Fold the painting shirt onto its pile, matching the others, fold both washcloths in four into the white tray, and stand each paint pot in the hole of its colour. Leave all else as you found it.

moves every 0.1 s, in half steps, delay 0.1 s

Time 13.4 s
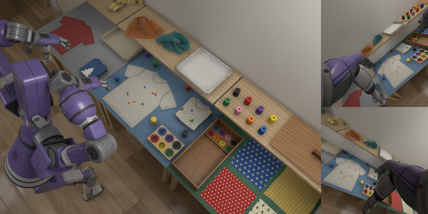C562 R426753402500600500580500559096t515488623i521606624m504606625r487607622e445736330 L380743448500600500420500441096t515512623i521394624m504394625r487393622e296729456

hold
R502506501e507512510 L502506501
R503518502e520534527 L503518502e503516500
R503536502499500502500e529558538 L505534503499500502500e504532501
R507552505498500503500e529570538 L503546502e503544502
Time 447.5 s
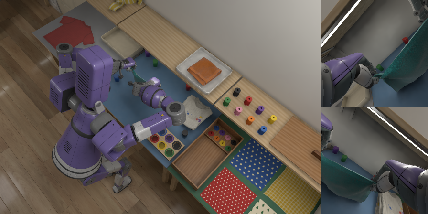C562 R493848468514598516565479573000t515539625i521552626m504549626r487547622e522785391 L455852507506597523423519439001t516459622i520442625m504443624r488447622e360804500

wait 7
R495504497499500502500 L497504498
R491510491498500503500 L492508494499498502500
R487516488498500503500 L487514488497498505500
R486518485495500504500 L486518485497500505500
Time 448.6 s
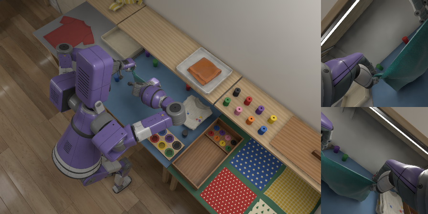C562 R492849467513598515566481573000t515539625i521552626m504549626r487547622e522786391 L454853506505597523424518438001t516459622i520442625m504443624r488447622e360804500

R484520484495500504500 L484520484495500504500
R486520485495500504500e500502503 L484520484495498504500
R485522487497500505500 L484520484495498507500
R485522487495500507500 L486522485495500507500
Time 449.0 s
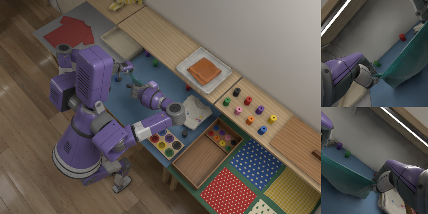C562 R489854464510599511566485574000t515539625i521552626m504549626r487547622e522788391 L451858503502598520423514437001t516459622i520442625m504443624r488447622e359805500

R485522487495500504500 L487520488497500505500
R486524485495500504500 L485522487497500505500
R485524487495500504500 L485522487497498505500
R488524486495500504500 L488522486495498504500
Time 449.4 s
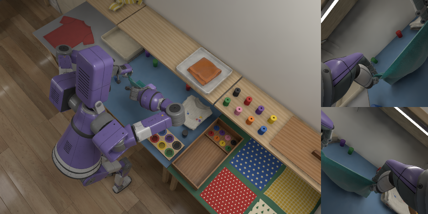C562 R486858461507599508567489574000t515539625i521552626m504549626r487547622e521790392 L448862500498598517423509437001t516459622i520442625m504443624r488447622e358806499

R488524486495500504500 L488524486495500504500
R488524486497500505500 L488524486497500505500
R487524488497500505500 L487524488497500505500
R487526488494500505500e497510505 L488524486495498507500
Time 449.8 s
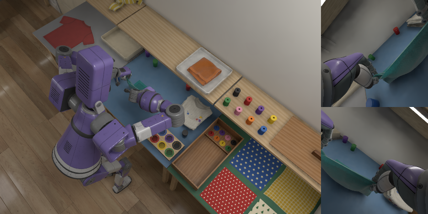C562 R483863458504600505567494574000t515539625i521552626m504549626r487547622e521793392 L445867497495599514423505436001t516459622i520442625m504443624r488447622e357807499

R488524489494500505500e497508505 L487524488495498507500
R488524489494500505500e498510503 L489524487494498505500
R489526487494500505500e500512500 L488524489494500505500
R488524489494500505500 L488522489495500507500
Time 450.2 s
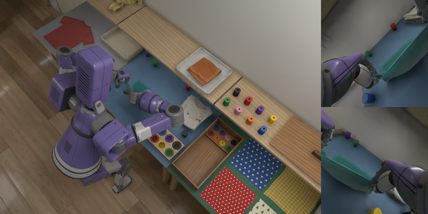C562 R480869456500600501567499574000t515539625i521552626m504549626r487547622e521796393 L442872494491599510424500435001t516459622i520442625m504443624r488447622e357809498

R490522490495500504500 L490518490497500505500
R491516491496500502500 L493514493497498505500
R496508495499500502500 L497508498
L498504499
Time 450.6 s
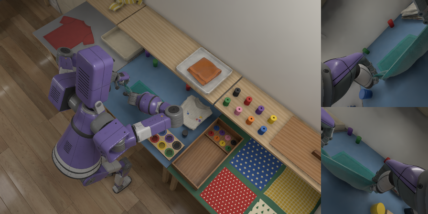C562 R478872454498600498567503574000t515539625i521552626m504549626r487547622e520798393 L440875492487599508424495435001t516459622i520442625m504443624r488447622e358810498

hold
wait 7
R500502500
R502508501499500502500 L503508500499502502500e508496503
R506514502495500504500 L506516502495502504500
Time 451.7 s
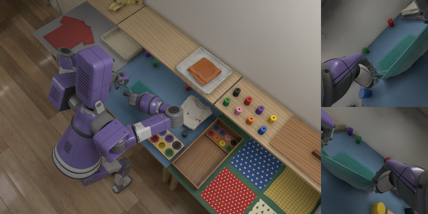C562 R478873453497600498567503574000t515539625i521552626m504549626r487547622e520799393 L440875492487599508424495435001t516459622i520442625m504443624r488447622e358810498

R512522504494500505500 L512522504494504505500
R514526505493500507500 L514524505493504507500
R515524506493500507500 L517522507494504508500
R519520511494500505500 L519520511495504507500
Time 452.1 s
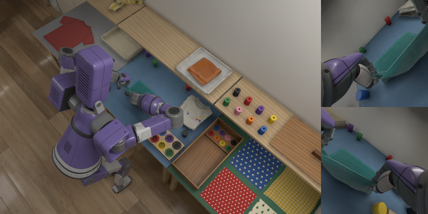C562 R480877454493600493567510574000t515539625i521552626m504549626r487547622e520801392 L442880493482598504423489437001t516459622i520442625m504444624r488447622e362811499

R521518515495500504500 L521516515495506507500
R522518518495500504500 L523516519495506507500
R522516518497500505500 L525514520497504505500
R526516519497500505500e498500503 L525514520497504505500
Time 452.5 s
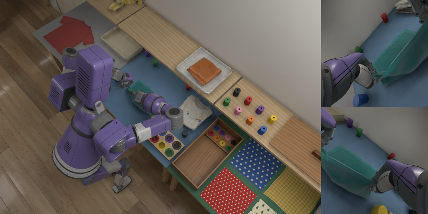C562 R484881456491599490566514574000t515539625i521552626m504549626r487547622e520801392 L446883496478598502422484440001t516459622i520442625m504444624r488447622e366813500

R526516519497500505500e498496506 L525514520495506504500
R523514519496500502500e497500508 L523514519495506504500
R522516518496500502500e497506505 L523514519495504504500
R522516518497500505500e497506505 L520512520496504502500
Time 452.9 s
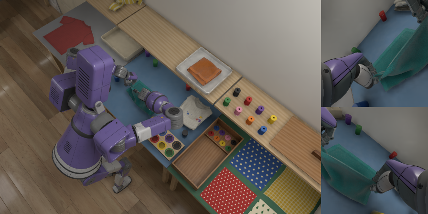C562 R489884460488598487566518573000t515539625i521552626m504549626r487547622e520801393 L451886499475597499420479444001t516459622i520442625m504444624r488447622e371814500

R522518518497500505500 L520514520496506502500
R522518518495500504500 L520516520495506504500
R522518518496500502500 L523516519495504504500
R520518517498500503500 L522516518494504501500
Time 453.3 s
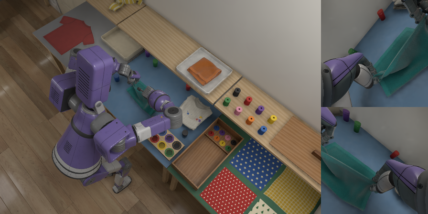C562 R493887464485597484565522572000t515539625i521552626m504549626r487547622e519803394 L455889503473596497419475447001t516459622i520442625m504444624r488447622e376815501

R520518517498500503500 L520516517496504502500
R522518518498500503500 L519516518496504502500
R522518518496500502500 L520516520496504502500
R520518517496500502500 L519516521496504502500e527500500
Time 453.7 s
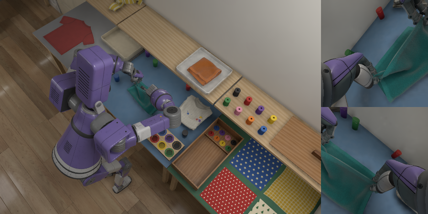C562 R497891467483597481565526572000t515539625i521552626m504549626r487547622e518805396 L459892507471596494418472450001t516459622i520442625m504444624r488447622e381817501

R519520518496500502500 L520516520494504501500
R517520517498500503500 L519518518494504501500
R517522517498500503500 L518520516496504502500
R517524514 L516520516497504500500
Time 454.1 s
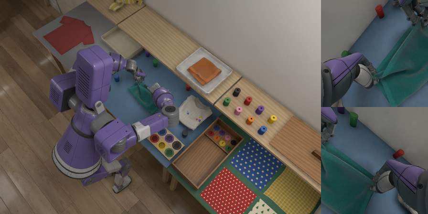C562 R501895471481596479564529571000t515539625i521552626m504549626r487547622e515808398 L463896511470595492417469454001t516459623i520442625m504444624r488447622e387817500

R512520511499500502500 L512518514497504500500
R509516509 L509514509
hold
L502502501
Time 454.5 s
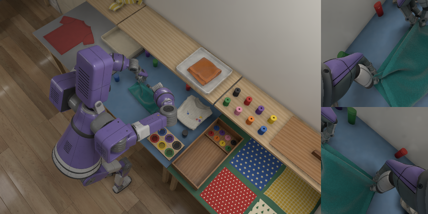C562 R504899473479595477563531571000t515539625i521552626m504549627r487547622e513811400 L466899513468594490416468457001t517459623i520442625m504444624r488447622e391819499

hold
hold
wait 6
R503502502 L501502506
R505504503 L503504510i500509497
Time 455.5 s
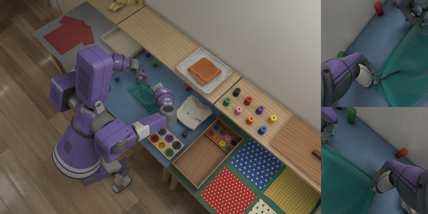C562 R504900473479595478564530571000t515539625i521552626m504549627r487547622e513811401 L466900513469594491416468456001t517459623i520442625m504444624r488447622e391819499

R505506503t501514495i499493497m500498497r500504500 L503504510t500494498i500506498m500499500r500498500
R505504503t501508497i499497498m500500498 L503502507t499502501i500501500m500497501r500495500
R504500505t500497499i500506500m500509500r500513501 L504500505t498513502i500492500m500490501r500487500
R505498506t500501499i500500499m500503499r500504500 L505498506t498509502i500497500m500496501r500493500
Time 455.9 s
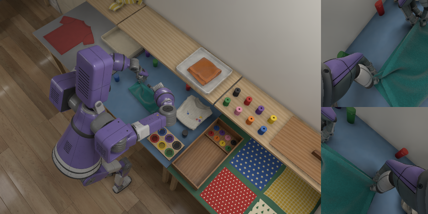C562 R505900474479595478563530571000t515540625i521553626m504551626r487550622e512812401 L467900515469594490416468456003t517460623i521441625m504443624r488445622e392820499

R507494507t500495500i500505499m500507499r500508500e496492512 L505494506t499514501i500492500m500493501r500491500
R509490509t500490500i500509499m500510499r500508499 L505490506i500493500m500494500r500493500
R507480507500500500500t500485500i500514500m500513500r500511499 L505482503t500506500i500494500r500494500
R505476503t500490500i500510500r500509500 L502476501
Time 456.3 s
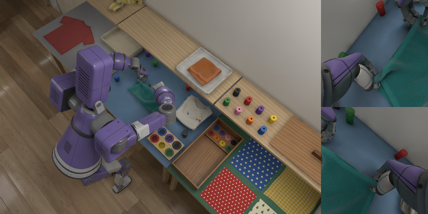C562 R506899475479595477564531571008t515535624i521558625m504559625r487559622e512810402 L468899516469594491416468456025t515474625i521434625m504434626r488433622e393819499

R502468501r500506500 L497470498
R498466499i500501500 L493472495
R498476499 L498480496
L500492497
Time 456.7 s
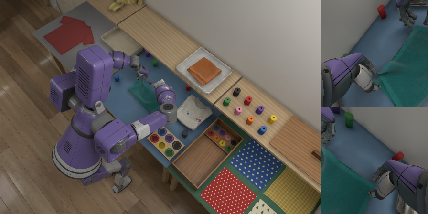C562 R507893476479595478564530571028t515525624i521568625m504568625r487568621e513807402 L468894516469595491416468456030t515476625i521431625m504431625r488430622e392817500

hold
R500500500 L499500502
hold
hold
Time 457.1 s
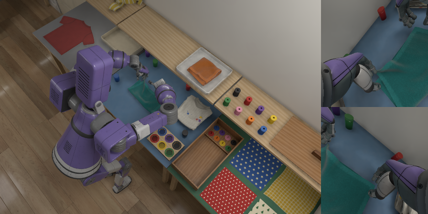C562 R506892476479595477564531571028t515525624i521568625m504569625r487569621e514807401 L468893516469594491416468456030t515476625i521431625m504431625r488430622e391816500

hold
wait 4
R501492496502496497500 L496504492502496494500
R504482491506490495500 L490510486504494488500
R507474483510482493500 L485514480508490481500
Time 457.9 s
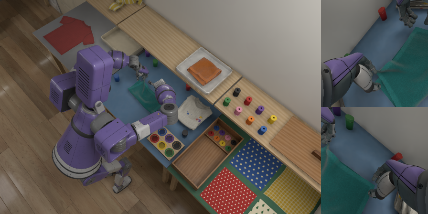C562 R507891475481596478563529572028t515525624i521568625m504569625r487569621e514806401 L467893515471595491416470455030t515476625i521431625m504431625r488430622e390817500

R506470477513478492500 L486516478510488475500
R506470475513476492500 L489516477511488474500e452512495
R505470472513474492500 L490518483510488475500
R504474471513474492500e525474454 L494516488508490481500
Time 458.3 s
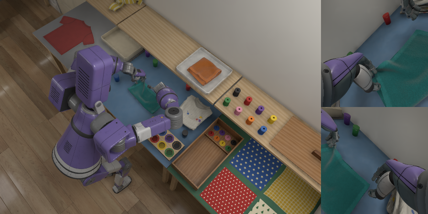C562 R508885471490598485552519584028t515525624i521568625m504569625r487569621e520802393 L465897511488599496416488447030t515476625i521431625m504431625r488430622e381819499

R503472468515472493500 L496518492506492485500
R503474465515470493500 L499516492505494486500
R501478464513470495500 L498514496504496491500
R500480466512470496500 L498510499503496492500
